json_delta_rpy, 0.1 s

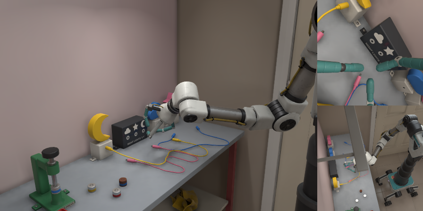R 655 -155 83, 71 -14 -69, 15 -93 35, 27, tips 0 -20 168, 17 10 168, -17 10 167. Base. Camera 36 719 520, 52 -81 -29, -85 -53 -2

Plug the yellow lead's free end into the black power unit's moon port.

{"arm": {"position": {"x": -11.7, "y": -18.6, "z": -1.6}, "rotation": {"roll": 0.4, "pitch": 2.2, "yaw": 1.0}, "grip": 0.16}}
